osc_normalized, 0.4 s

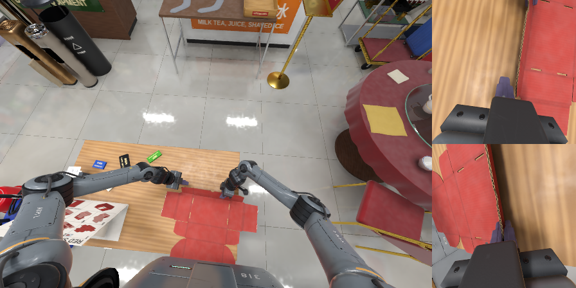R 253 -30 841, -41 29 -87, 90 -5 -44, 7. L 300 197 855, -3 -50 -86, -100 5 0, 0. Base. Head 6 69. Camera 216 6 1769, 36 4 -93, 10 -100 0

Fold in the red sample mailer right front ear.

[0.000, 0.000, 0.000, 0.000, 0.000, 0.000, 1.00, -0.378, -0.015, 0.109, 0.000, 0.000, 0.000, 1.00, 0.000, 0.000, 0.000, 0.000, 0.000]
